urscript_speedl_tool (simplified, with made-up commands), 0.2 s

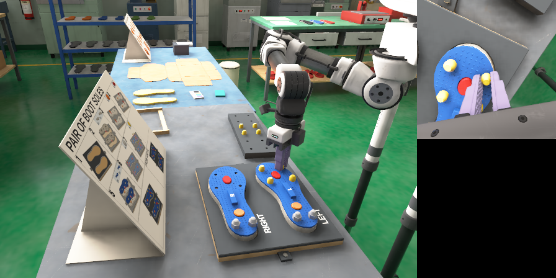R 206 460 709, 0 100 0, 68 0 74, 14. Base. Camera 510, 1 48 88, 100 -2 0

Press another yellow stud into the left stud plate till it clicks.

speedl(in_tool([0.000, 0.000, 0.000, 0.00, 0.00, 0.00]), a=5)
rq_move(254)
set_base([0.000, 0.000, 0.00])
